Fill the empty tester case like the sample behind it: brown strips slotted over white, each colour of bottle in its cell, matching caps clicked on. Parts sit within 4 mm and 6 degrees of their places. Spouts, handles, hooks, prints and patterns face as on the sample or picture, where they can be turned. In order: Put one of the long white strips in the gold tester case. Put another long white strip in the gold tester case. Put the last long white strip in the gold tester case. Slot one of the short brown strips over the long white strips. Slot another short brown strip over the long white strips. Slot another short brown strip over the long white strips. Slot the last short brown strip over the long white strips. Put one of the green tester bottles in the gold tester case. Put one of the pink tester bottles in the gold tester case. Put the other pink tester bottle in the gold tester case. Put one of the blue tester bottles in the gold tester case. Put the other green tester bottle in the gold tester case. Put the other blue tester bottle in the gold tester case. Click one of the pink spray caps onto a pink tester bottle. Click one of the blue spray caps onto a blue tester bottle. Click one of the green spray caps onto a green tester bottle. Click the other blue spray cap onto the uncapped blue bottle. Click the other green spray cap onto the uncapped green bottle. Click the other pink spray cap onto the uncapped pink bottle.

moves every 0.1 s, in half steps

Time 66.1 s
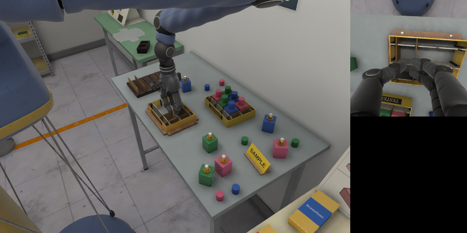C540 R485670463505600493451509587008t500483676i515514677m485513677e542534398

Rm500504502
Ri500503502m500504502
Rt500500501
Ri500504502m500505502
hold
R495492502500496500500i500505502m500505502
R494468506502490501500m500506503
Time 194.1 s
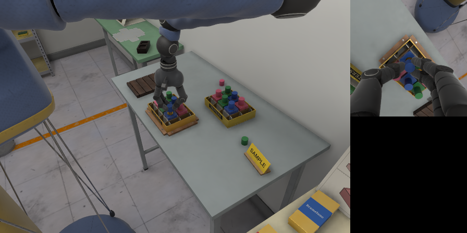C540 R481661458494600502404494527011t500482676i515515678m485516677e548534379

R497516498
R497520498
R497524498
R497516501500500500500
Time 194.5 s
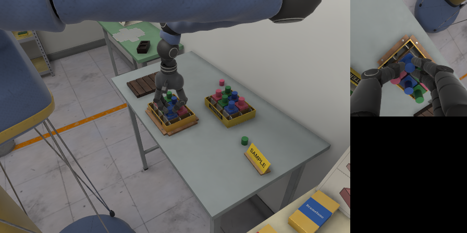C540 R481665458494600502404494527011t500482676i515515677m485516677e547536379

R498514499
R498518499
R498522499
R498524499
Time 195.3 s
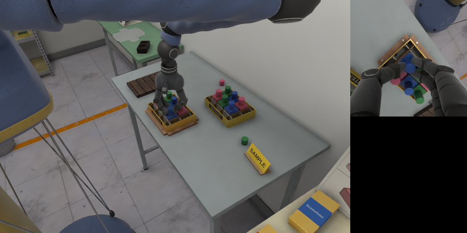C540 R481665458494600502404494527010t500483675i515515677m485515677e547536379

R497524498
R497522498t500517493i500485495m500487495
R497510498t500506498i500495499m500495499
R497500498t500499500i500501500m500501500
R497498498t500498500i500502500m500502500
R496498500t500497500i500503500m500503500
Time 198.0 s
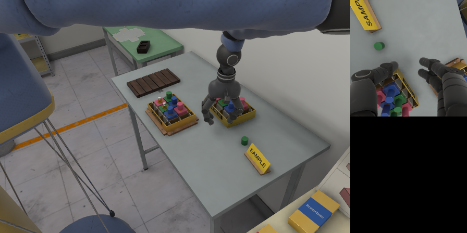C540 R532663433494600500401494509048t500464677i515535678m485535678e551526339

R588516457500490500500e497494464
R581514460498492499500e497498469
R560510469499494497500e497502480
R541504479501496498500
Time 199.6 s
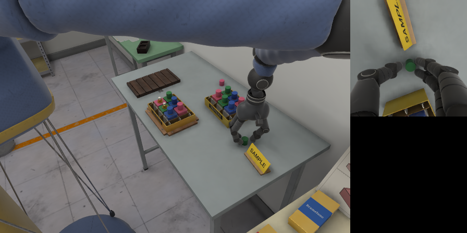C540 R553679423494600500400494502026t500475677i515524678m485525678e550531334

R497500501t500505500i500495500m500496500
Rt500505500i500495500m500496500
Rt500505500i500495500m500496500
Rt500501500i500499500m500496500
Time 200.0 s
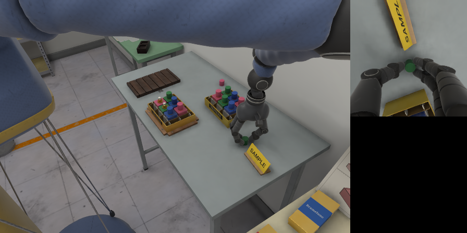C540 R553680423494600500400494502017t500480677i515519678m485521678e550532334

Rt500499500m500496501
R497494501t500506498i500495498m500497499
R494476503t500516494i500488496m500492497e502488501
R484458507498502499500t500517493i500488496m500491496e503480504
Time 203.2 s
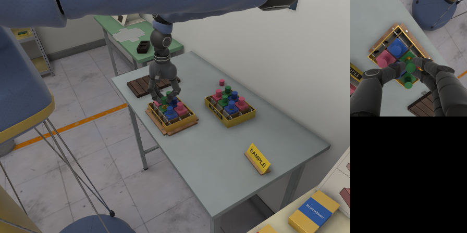C540 R475660469494600501404494528012t500483676i515518678m485519677e544534392

R497516501
R498514499
R498512499
R497512501
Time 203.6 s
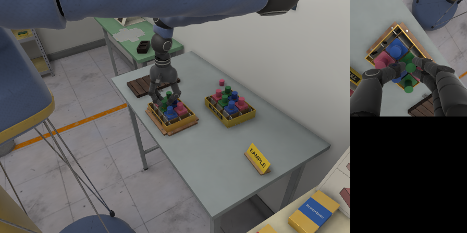C540 R476664469494600501404494528012t500483676i515518678m485519677e544537392

R497512501
R496510500
R496514500t500518492i500484494m500486494
R497518501t500520491i500483493m500484494
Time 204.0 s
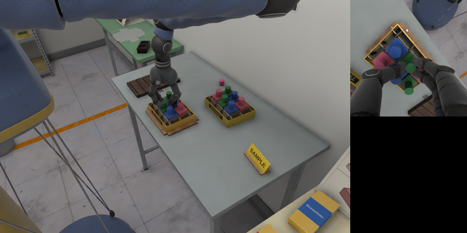C540 R476665469494600502404494528012t500483676i515517677m485518677e544538392

R497522501t500523489i500481493m500483494
R496524500500502500500
R496524500
hold
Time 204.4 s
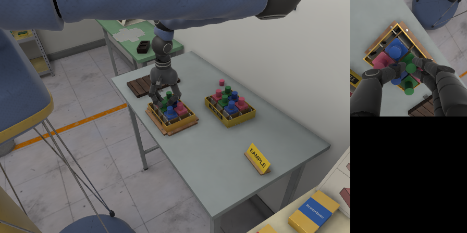C540 R476665469494600502404494528011t500484675i515517677m485518676e544538391

hold
R496510500t500511496i500490497m500491498e499502502
R496500500t500499500i500499500m500499500e502492501
R495498502t500499500i500501500m500501500e500500500
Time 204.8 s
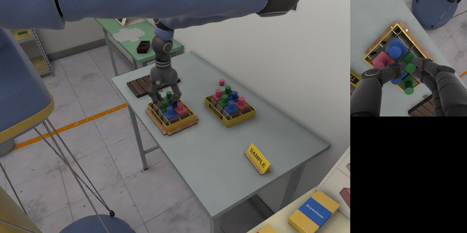C540 R476665469494600502404494528014t500482676i515518678m485519677e544537392

R493498501t500498500i500502500m500503500e501500498
R493498501t500498500i500504500m500504500
R493496501t500493500i500508500m500508500
R493496501t500491501i500509501m500507501
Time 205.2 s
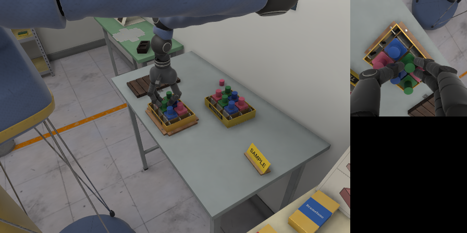C540 R475665469494600502404494528024t500477676i515523677m485524677e544537392

Rt500490501m500504501
Rt500496501i500503501
hold
R497494501t500496500i500505500m500505500
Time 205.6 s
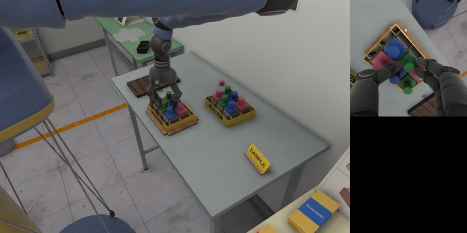C540 R475665469494600502404494528034t500471677i515528678m485527678e544537393

R497478501t500493500i500507500m500508500
R499462502
R510456510500508500500
R523460520500514500500
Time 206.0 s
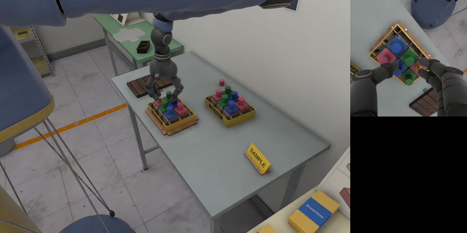C540 R477657471494600502406494532047t500464677i515534678m485534678e544533392

R544474536500520500500t500499500
R562488553503526499500
R570498559503530499500e500498500
R574504561501532498500e498500508
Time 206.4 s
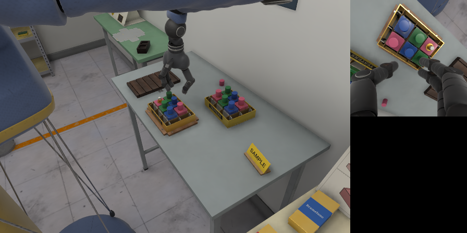C540 R491655482495600504414493551048t500464677i515534678m485535678e545531391

R575504562502532497500e495506513
R572506560502530497500e494510515
R574506561504530497500e493510517
R574508561502532497500e490508526
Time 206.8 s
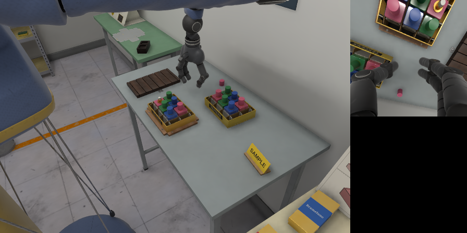C540 R509657496497600506429494570048t500464677i515534678m485535678e543532395

R574508561502532497500
R574508561502530497500
R576506560502530497500
R574508561502532497500e480514539
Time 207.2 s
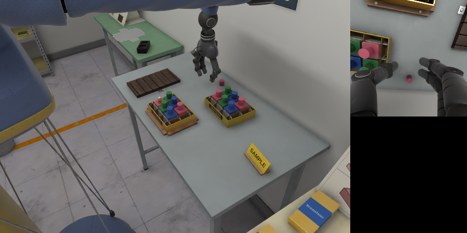C540 R526659510500600507447494585048t500464677i515534678m485535678e540534403

R572510560503532495500e476514551
R571512562503530495500e473516553
R565518556502528497500
R556524547502526497500
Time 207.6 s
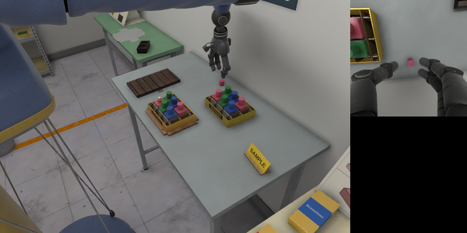C540 R542663523503600507468494594048t500464677i515534678m485535678e535537414

R537526532502520497500
R518526517500514496500
R505516507
hold
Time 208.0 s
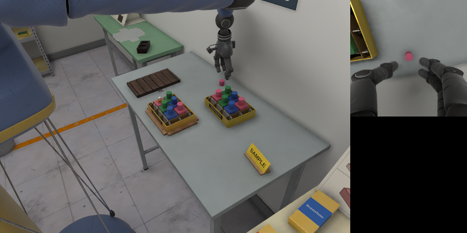C540 R547667527505600507476494597048t500464677i515534678m485535678e530542420

hold
hold
R491514495t500505500i500495500m500496500
R488528493i500494500m500495500
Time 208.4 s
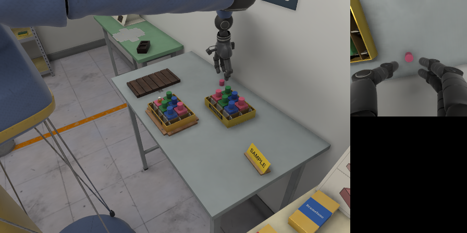C540 R546670526505600507476494597045t500466677i515533678m485533678e530543420

R490534494t500505500
R492532498t500505500i500494500m500495500
R494528499t500505500i500494500m500495500
R498522499t500505500i500494500
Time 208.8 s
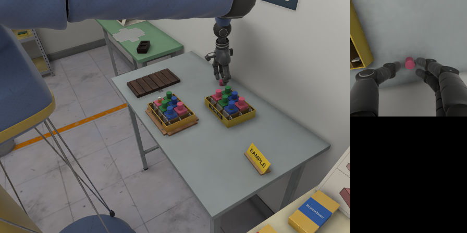C540 R545677526505600507476494597032t500472677i515525678m485527678e529547420

R498518499t500505500i500494500m500495500
R497514498t500505500i500494500m500495500
Rt500505500i500494500
Rt500505500i500494500m500495500
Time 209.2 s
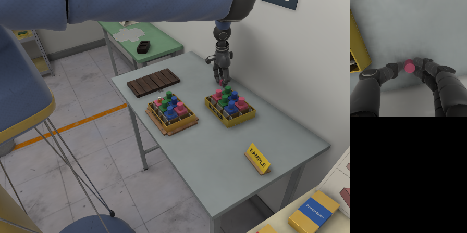C540 R545680526505600507476494597020t500478677i515519679m485522678e528550421

Rt500505500i500494499m500495500
Rt500505500i500494499
Rt500500499i500499499m500495500
Rt500499499m500495500
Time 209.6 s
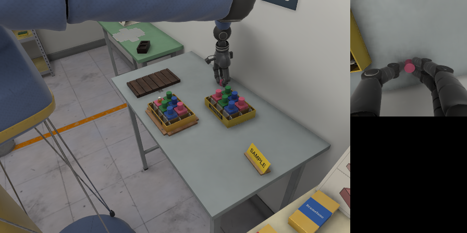C540 R545680526505600507476494597015t500479677i515517679m485518678e528550421

R497494501t500507498i500495498m500497499
R493478496502496501500t500517494i500488496m500492496e505484498
R484458491502490501500t500521492i500485495m500490495e514474492
R464450478500482500500t500520492i500484494m500487495
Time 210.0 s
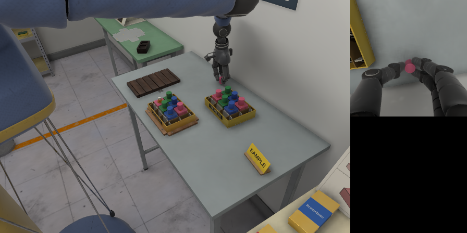C540 R543674524505600508470493595011t500482676i515516678m485517677e530546418

R441452465500476500500t500517493m500488496
R427456455500472500500t500518492m500487495
R416462449500468500500t500520491i500482493m500485494e525474463
R412466449500466500500t500522490i500480492m500483493
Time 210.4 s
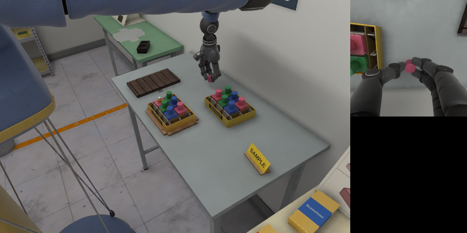C540 R527666514504599510450493586011t500483676i515516678m485517677e537539408

R412468449499466502500t500523489i500479491
R413472447497468501500i500480491m500483493
R413472447497468501500e511480481
R413472447499466502500e510480483
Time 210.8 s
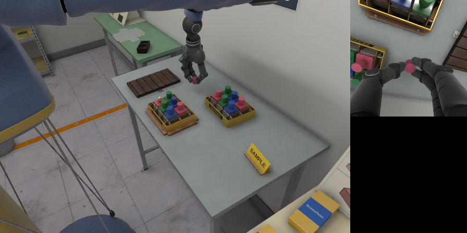C540 R508659502502599510430494571010t500483676i515515678m485516677e541534401

R411472446499466502500e509486480
R410470448499468502500e506486490
R412470449497468501500
R413474447497466501500
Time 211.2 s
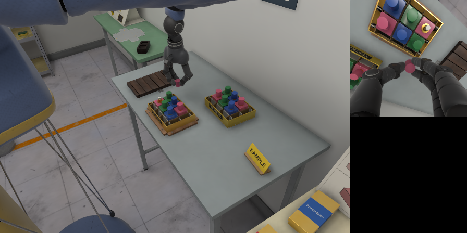C540 R488654491499599510414494551010t500483676i515515678m485516677e543530398

R413476447499468502500
R418484450499470502500e500494500
R429494459497474501500
R449510472497480501500
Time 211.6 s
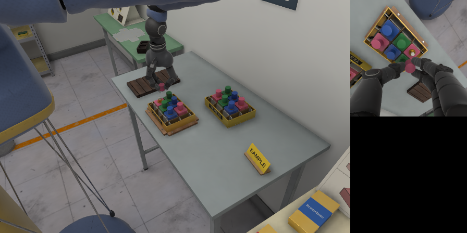C540 R472652481497600509405494532010t500483676i515515678m485516677e543528398

R468524484499486502500t500521490i500482492m500485493
R485526494t500516493i500486494m500488495
R495520497500498500500
R498510499m500489496
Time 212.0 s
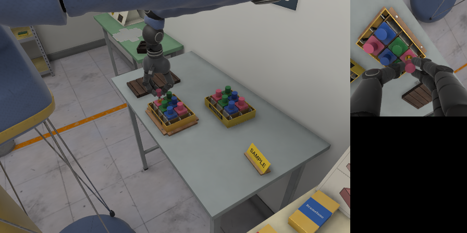C540 R470657479496600509404494527011t500482676i515515678m485516677e542533399

Ri500485494
hold
hold
R497500498
R496504495498500499500
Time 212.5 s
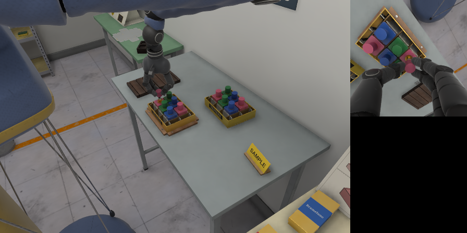C540 R470657479496600509404494527011t500482676i515515678m485517677e542533399

R497510498
R496514500
R496516500
R497516501
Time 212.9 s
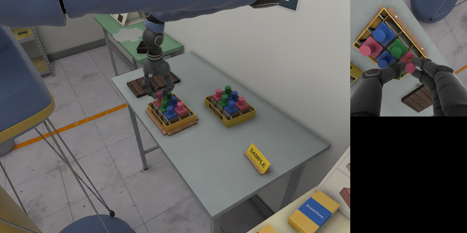C540 R469661479496600508404494527011t500482676i515515678m485517677e541535400

R498514499
R498512499
R497512501
R497512501
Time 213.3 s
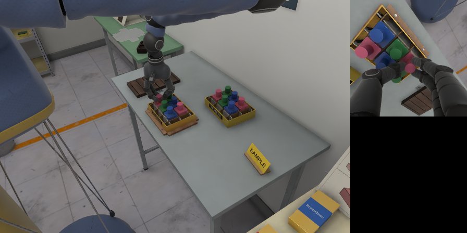C540 R470664479497600508404494527011t500483676i515515678m485517677e541538400

R497510501e498506499
R496512500t500517493i500484494m500487495e500502500
R496516500t500520491i500482492m500485494e499512497
R498518499t500523489i500481492m500484493e501514494
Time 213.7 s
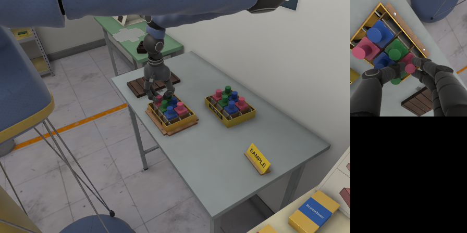C540 R469665479497600509404494527010t500483676i515515678m485516677e541538400

R498520499t500524489m500483493
R497522498
Rm500483494
hold
hold
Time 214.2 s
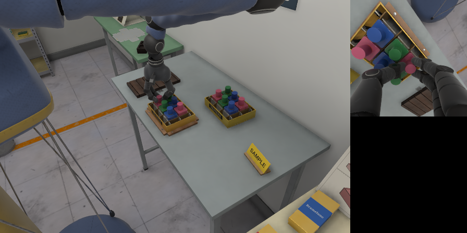C540 R470666479496600509404494527010t500483675i515515677m485516676e541538400

R497508498t500512495i500490496m500491497
R497496498t500499500i500499500m500499500
R497496498t500499500i500501500m500501500
R494496499t500498500i500502500m500502500
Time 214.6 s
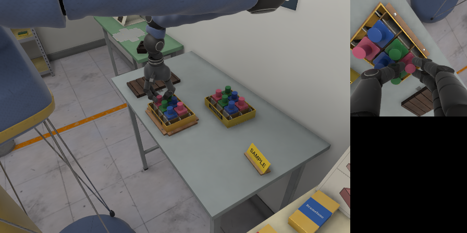C540 R470665479496600508404494527014t500481676i515517678m485518677e541538400

R494494499t500497500i500503500m500503500
R493494501t500492500i500509500m500508500
Rt500492500i500511500m500510500
R496496500i500509500
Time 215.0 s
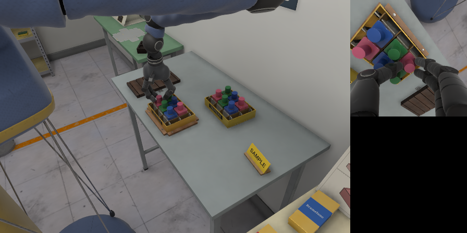C540 R469665479497600508404494527029t500474676i515526678m485526677e541538401

Rt500497501i500503501m500503501
hold
R497494501i500499500
R497478501m500499500
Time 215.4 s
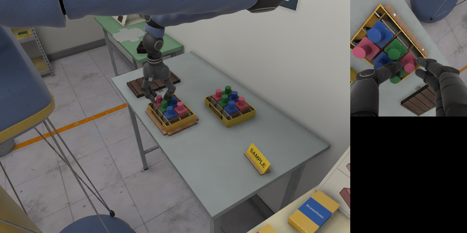C540 R469664479497600508404494527033t500472677i515527678m485528678e541538400

R497456501
R498430503
R500412504e509440496
R499408506e508434498
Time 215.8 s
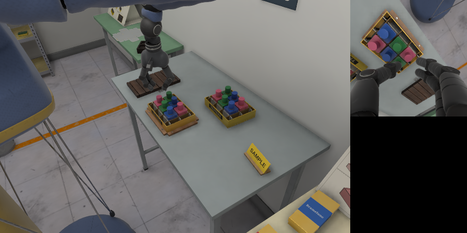C540 R469648480497600509404494527033t500472677i515527678m485527678e542528400

R499414506
R499432506
R500452504
R498476503
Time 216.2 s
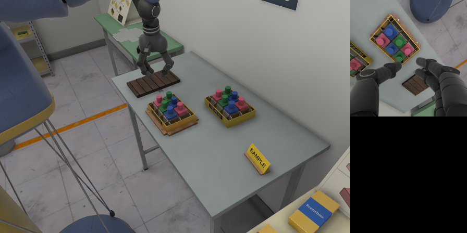C540 R469635481497600509404494527033t500472677i515527678m485527678e543518400

R497492501
hold
hold
hold
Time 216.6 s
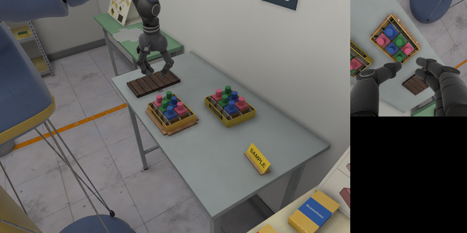C540 R469634481496600508404494527033t500472677i515527678m485527678e543518400

hold
hold
hold
hold
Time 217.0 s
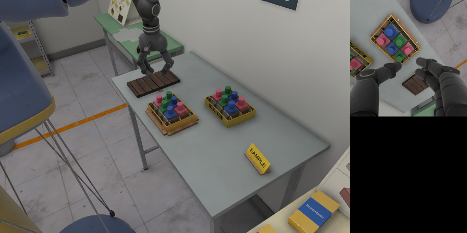C540 R469634481496600508404494527033t500472677i515527678m485527678e543518400

done
